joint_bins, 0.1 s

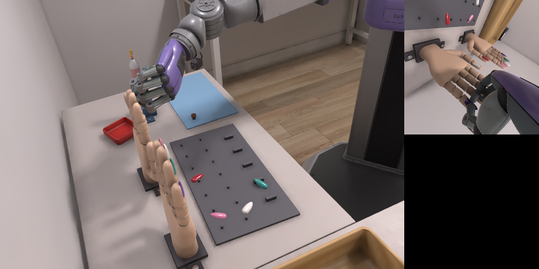R joints 36 83 121 -113 31 14, 739 -409 976, 70 -68 -22, 65 73 -21, 0, tips 18 38 104, 20 55 103, 7 33 78, -8 30 70, -17 30 62. Torso joints 630. Base. Camera 1125 35 1312, -64 -47 -61, -52 85 -11

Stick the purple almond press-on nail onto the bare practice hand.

128 128 127 128 128 128 0 128 128 128 128 128 128 128 128 128 128 128 128 128 128 128 128 128 128 128
